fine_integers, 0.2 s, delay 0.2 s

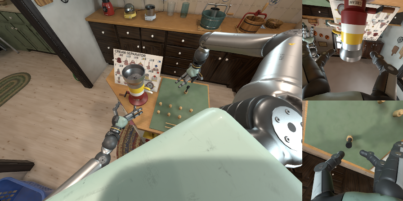R 451 -556 154, -1 0 -100, 15 99 0, 38, tips 0 -30 145, 23 100 132, 0 26 146, -23 102 130. L 475 -51 169, 73 -68 0, 68 73 -1, 93, tips 0 56 145, 23 -102 129, 0 -54 146, -23 -103 129. Base. Head -29 57. Camera 115 -36 740, 47 -26 -84, -48 -88 0
45113,-55627,15435,-2426,-31245,-18,3838,0,-3024,14490,2303,9973,13178,0,2583,14606,-2303,10171,13005,47485,-5072,16913,5829,14925,-5956,9255,0,5620,14491,2303,-10242,12905,0,-5405,14629,-2303,-10264,12920,0,0,0,-4998,10007

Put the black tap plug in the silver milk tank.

44593,-56918,14138,-2419,-31279,31,3744,0,-2909,14487,2303,10320,12837,0,2670,14600,-2303,10324,12930,47492,-5072,16891,5823,14921,-5958,9216,0,5600,14492,2303,-10266,12884,0,-5456,14602,-2303,-10258,12930,-1,-3,2,-4992,10007
